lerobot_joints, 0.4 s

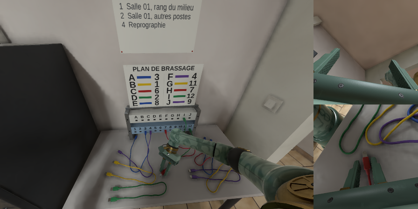R joints 34 40 -49 81 117 -99 -59, 380 -201 837, -31 52 -80, 91 40 -10, 24. L joints -20 14 24 133 -143 -80 -82, 219 349 1302, 0 -14 99, -90 -44 -6, 110. Torso joints 408. Base. Head -25 32. Camera 124 -38 1468, 77 -36 -53, -42 -91 0
{"right_j1.pos": 34.4, "right_j2.pos": 39.6, "right_j3.pos": -49.4, "right_j4.pos": 80.6, "right_j5.pos": 116.9, "right_j6.pos": -99.0, "right_j7.pos": -58.7, "right_grip.pos": 22, "left_j1.pos": -19.5, "left_j2.pos": 13.6, "left_j3.pos": 24.5, "left_j4.pos": 133.1, "left_j5.pos": -142.8, "left_j6.pos": -79.7, "left_j7.pos": -81.7, "left_grip.pos": 100, "t1.pos": 408.4, "forward.pos": 0.0, "left.pos": 0.0, "turn_left.pos": 0.0, "pan.pos": -25.0, "tilt.pos": 31.9}

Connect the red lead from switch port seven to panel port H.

{"right_j1.pos": 34.5, "right_j2.pos": 39.5, "right_j3.pos": -49.4, "right_j4.pos": 80.3, "right_j5.pos": 117.1, "right_j6.pos": -99.3, "right_j7.pos": -58.8, "right_grip.pos": 0, "left_j1.pos": -19.5, "left_j2.pos": 13.6, "left_j3.pos": 24.5, "left_j4.pos": 133.1, "left_j5.pos": -142.8, "left_j6.pos": -79.7, "left_j7.pos": -81.7, "left_grip.pos": 100, "t1.pos": 408.4, "forward.pos": 0.1, "left.pos": 0.0, "turn_left.pos": 0.0, "pan.pos": -25.0, "tilt.pos": 32.0}
